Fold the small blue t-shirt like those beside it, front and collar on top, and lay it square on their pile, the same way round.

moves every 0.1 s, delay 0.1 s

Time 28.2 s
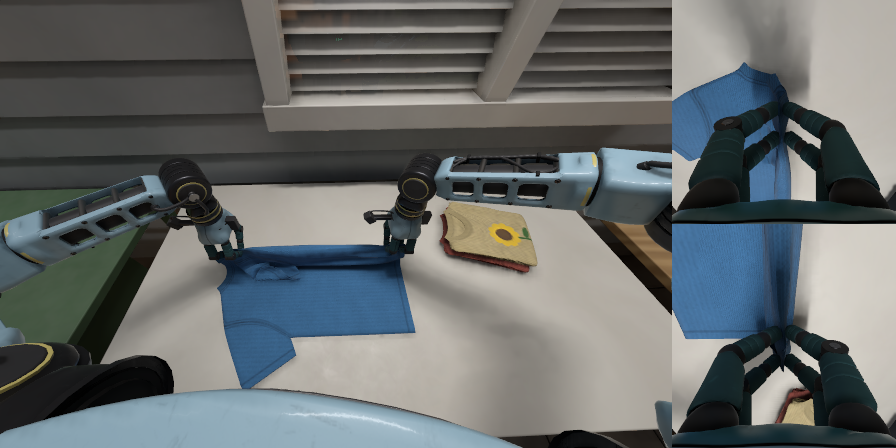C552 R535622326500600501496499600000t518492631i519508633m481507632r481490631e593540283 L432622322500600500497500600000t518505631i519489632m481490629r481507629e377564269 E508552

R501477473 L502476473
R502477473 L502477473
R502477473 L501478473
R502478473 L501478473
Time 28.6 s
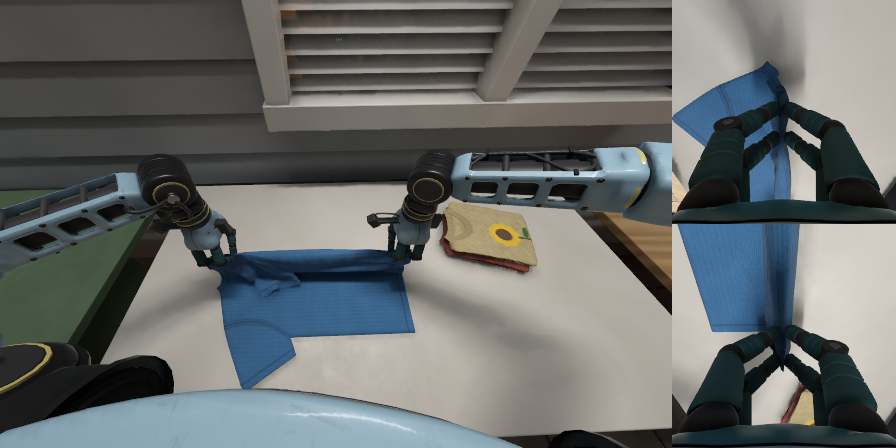C552 R535615318500600500496500600000t518492631i519508633m481507632r481490631e597536279 L432615314500600500497500600000t518505631i519489632m481490629r481507629e374558264 E508552

R502480473 L501479474
R501482476e507489489 L501482476
R501485479 L501485479
R501489484 L501488484
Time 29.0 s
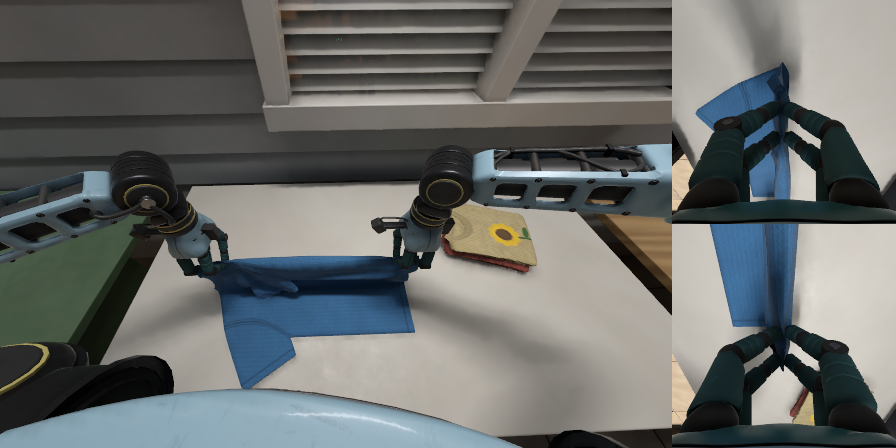C552 R535608309500600500496500600000t518492631i519508633m481507632r481490631e601533275 L433608306500600500497500600000t518505631i519489632m481490629r481507629e372552259 E508552

R501492488 L501491489
hold
R501497496
hold
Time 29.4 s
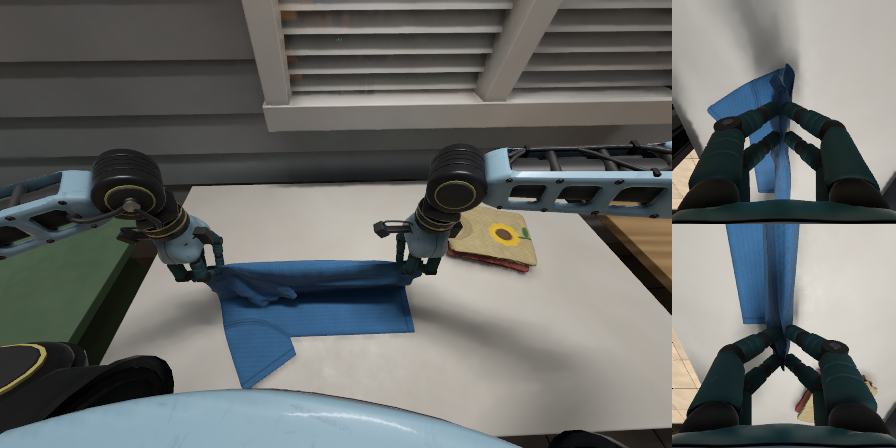C552 R536605305500600500496500600000t518492631i519508633m481507632r481490631e602531273 L433605302500600500497500600000t518505631i519489632m481490629r481507629e372549256 E508552

hold
hold
hold
hold
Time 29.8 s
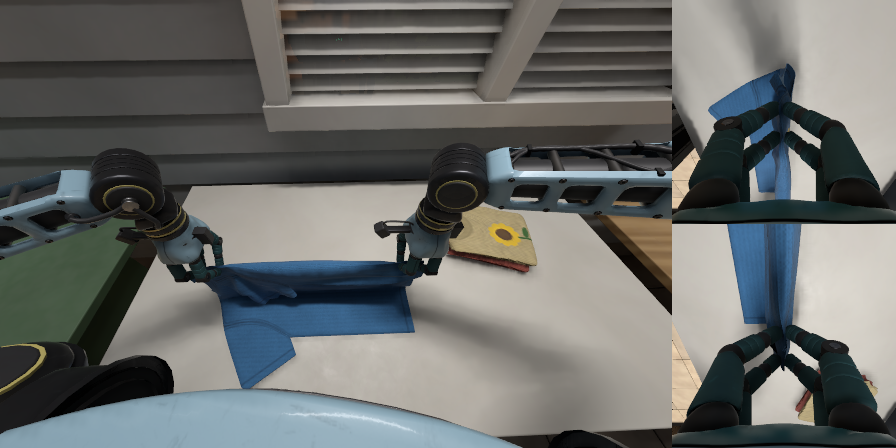C552 R536605305500600500496500600000t518492631i519508633m481507632r481490631e602531272 L433605302500600500497500600000t518505631i519489632m481490629r481507629e372549256 E508552

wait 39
R501500500 B499500500
R501500501 L501499500 B498500501
R502500502 L502499502 B497500501
R503499503 L503499504 B496500502
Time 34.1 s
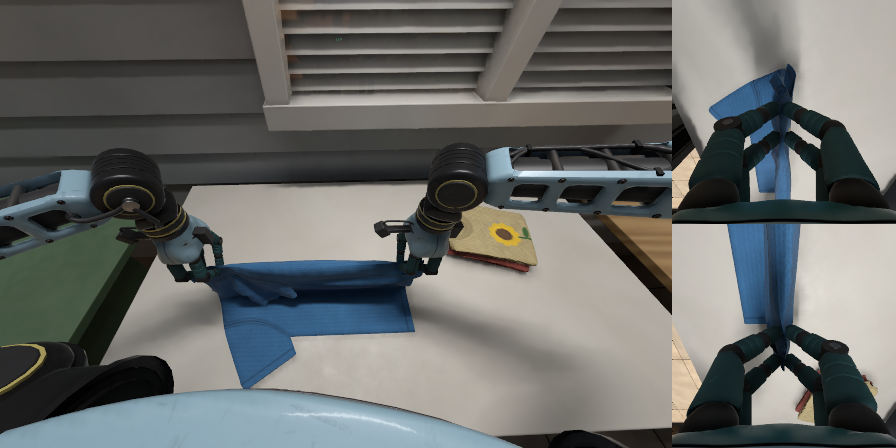C552 R536605305500600500496500600000t518492631i519508633m481507632r481490631e602531272 L433605302500600500497500600000t518505631i519489632m481490629r481507629e372549256 E508552

R504500504500501500500 L503500506 B495500502
R504500505 L504500508501501500500 B494500503
R505500506 L504499509 B493501503
R505499507 L505499510 B492501503
